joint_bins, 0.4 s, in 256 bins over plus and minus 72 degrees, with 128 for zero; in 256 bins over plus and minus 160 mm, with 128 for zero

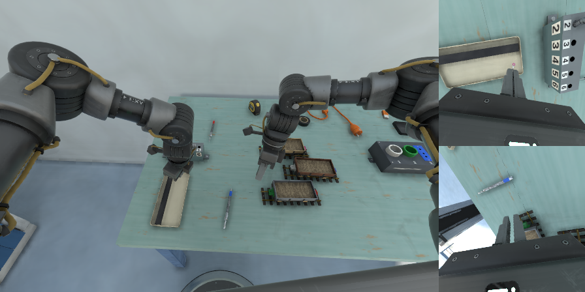R joints 91 33 -106 104 -67 17 -82, 443 -178 939, -28 23 -93, 85 -39 -35, 9. L joints 97 1 -126 98 -63 -8 64, 511 96 891, 18 14 -97, 84 -53 8, 1. Torso joints 793. Base. Head -6 50. Camera 127 -8 1485, 64 -7 -76, -11 -99 0

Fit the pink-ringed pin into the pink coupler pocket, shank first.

123 124 134 109 130 149 136 22 129 133 128 142 139 111 107 0 128 128 128 128 128 128
